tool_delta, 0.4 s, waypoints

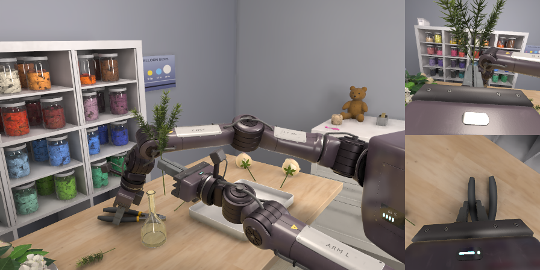R -268 514 874, -41 91 8, 5 -6 100, 18. L -97 279 717, -80 -20 57, 58 1 82, 2. Camera 532, 0 28 96, 100 2 0

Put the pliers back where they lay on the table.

R558470522503529496498 L500501500500500500498
